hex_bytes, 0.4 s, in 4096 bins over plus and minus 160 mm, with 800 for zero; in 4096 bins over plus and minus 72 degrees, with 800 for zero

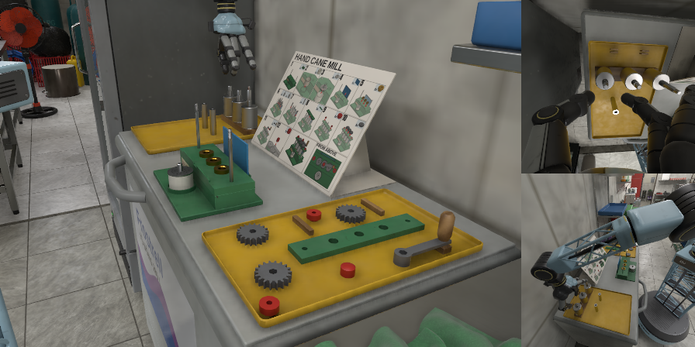R -106 238 1462, 3 100 -8, 44 -9 -89, 45, tips 0 -35 176, 30 125 157, 0 33 178, -30 124 157. Base. Camera 1286, 0 39 92, 100 0 0

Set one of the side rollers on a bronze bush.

7FC80281E800800800B43800800800800800800800800800800800800800800800
